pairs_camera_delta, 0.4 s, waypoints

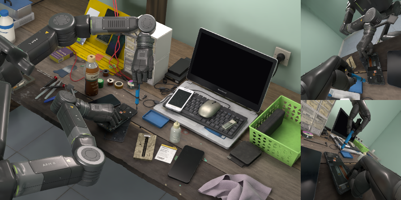R -139 90 1848, 34 64 69, 93 -35 -13, 0, tips 21 44 80, 17 48 125, 6 44 75, -10 40 66, -22 39 60. L -44 -55 1849, 0 84 55, 15 -54 83, 2, tips 18 -34 124, 18 -58 126, 7 -45 62, -10 -43 56, -22 -42 51. Camera 1264, 7 -77 -63

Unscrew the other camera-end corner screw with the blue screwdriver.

R: position x=+0 y=+0 z=+1 rotation rx=+0.0 ry=+0.0 rz=+0.0 thumb thumb_x=+0 thumb_y=+0 thumb_z=+0 index index_x=+0 index_y=-1 index_z=+0 middle middle_x=+0 middle_y=+0 middle_z=+0 ring ring_x=+0 ring_y=+0 ring_z=+0 little little_x=+0 little_y=+0 little_z=+0 | L: position x=-1 y=+6 z=+6 rotation rx=+0.1 ry=-0.2 rz=+0.2 grip=-2 thumb thumb_x=+4 thumb_y=-23 thumb_z=-9 index index_x=+2 index_y=+23 index_z=-11 middle middle_x=+0 middle_y=+1 middle_z=+1 ring ring_x=+0 ring_y=+0 ring_z=+0 little little_x=+0 little_y=+0 little_z=+0
